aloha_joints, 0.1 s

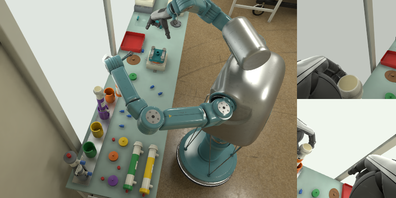R joints 124 -7 -58 67 63 -115 64, 494 57 501, 0 0 -100, 100 0 0, 72, tips 15 -12 123, 16 105 124, 6 44 74. L joints 114 51 -90 80 104 -58 31, 626 228 342, -6 -44 -90, -99 14 0, 32, tips 15 -22 124, 21 -72 125, 4 -67 126. Torso joints 257. Base. Camera 83 838 1254, 27 -48 -83, -85 -53 3
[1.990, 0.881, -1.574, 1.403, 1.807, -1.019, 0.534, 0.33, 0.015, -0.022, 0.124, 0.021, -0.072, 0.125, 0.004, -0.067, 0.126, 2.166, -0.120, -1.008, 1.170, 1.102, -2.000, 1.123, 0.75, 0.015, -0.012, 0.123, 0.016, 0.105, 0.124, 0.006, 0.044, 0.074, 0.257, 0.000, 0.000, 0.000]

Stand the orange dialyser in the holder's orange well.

[1.938, 0.720, -1.514, 1.033, 1.900, -1.097, 0.256, 0.18, 0.018, -0.055, 0.113, 0.020, -0.049, 0.118, 0.004, -0.053, 0.120, 2.165, -0.118, -1.007, 1.172, 1.103, -2.001, 1.124, 0.75, 0.015, -0.012, 0.123, 0.016, 0.106, 0.124, 0.006, 0.044, 0.075, 0.257, 0.000, 0.000, 0.000]
